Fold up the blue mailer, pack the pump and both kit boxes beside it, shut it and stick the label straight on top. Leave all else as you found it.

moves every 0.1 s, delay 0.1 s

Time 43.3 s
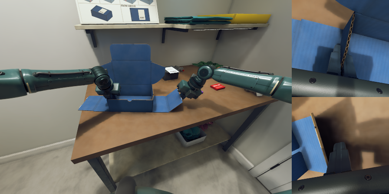C536 R544594369459589519591542497000e611539298 L454593378500587550600500499003e406529296 E491536

R484501501
R487500501e493496506
R491499501
R493496501
R492488500
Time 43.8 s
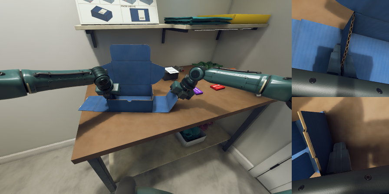C536 R535595369459589519591542497000e606539302 L454593378500587550600500500002e406529296 E491536

R490480501
R489477501
R485476501
R480477501
R477479501500500501516 L501507500
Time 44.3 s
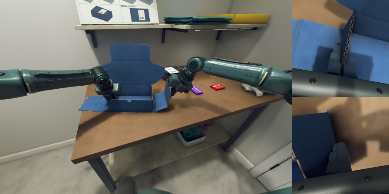C536 R530584369460590519591542497000e604535303 L454593379500586550600500500003e406529296 E491536

R478484500
R481490500500500500534e489491506
R482494500
R483496501499499500535
R482497501
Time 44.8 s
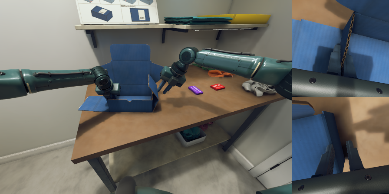C536 R520577369459589519591542497029e598530307 L454593379500586550600500500002e406529296 E491536

R480497501500500500519
R479497501
R479498501
R481505501501500500500
R484512501502501500500
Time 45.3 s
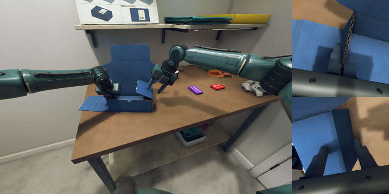C536 R510575370459589519591542497052e591529311 L454593379500586550600500500003e406529296 E491536

R489517501503501496500
R495519501504502490492e486493505
R499519500505502485500e482488505
R502518500505502482488
R502519501506501481500
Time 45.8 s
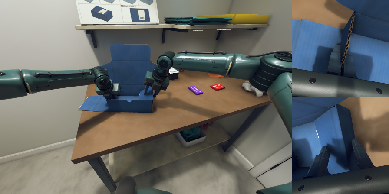C536 R506583370475593527596527497041e584527314 L454593379500586550600500499003e406529296 E491536

R500518501506501482500
R500518501504501487500
R501516501503500492485
R504511502501500495500
R505507502500500496490
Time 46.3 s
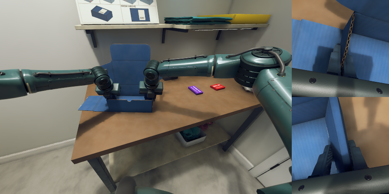C536 R506591370499594535600503497029e573525317 L454593379500586550600500499002e406529296 E491536

R506505502500500497490
R508505502500500498490
R509506502499500498490
R508506501499500497490
R506506501500500497490
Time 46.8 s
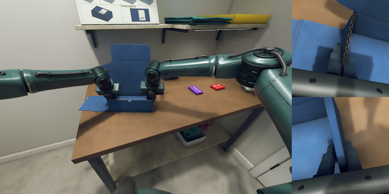C536 R508591370498594534600503497019e574525317 L454593379500586550600500500002e407529296 E491536

R505507501500500497491
R504507501499500497492
R502506501499500498494
R501506501499500499495
hold
R501507501499500500497
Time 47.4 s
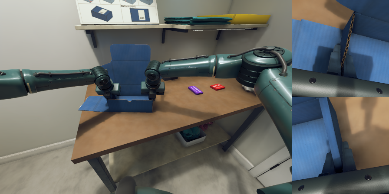C536 R509591370501594535600500497008e574525317 L454593379500586550600500500002e407529296 E491536

R501511501
R501515501e498503501
R501519501499500499509
R501523501
R501515501
R501515501
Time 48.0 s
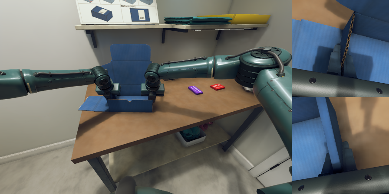C536 R509594370501594534600500496010e573525317 L454593379500586550600500500002e407529296 E491536

R501515502
R501515502
hold
hold
hold
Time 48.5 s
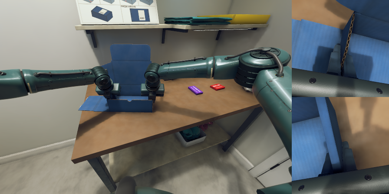C536 R509594370502594534600500496009e573525318 L454593379500586550600500500002e407529296 E491536

R501509502500500500504 L500506500501500500518
R501505502 L500503500e499496499
R501504502 L500494500
L500481500500500500500
L496463499493500500500
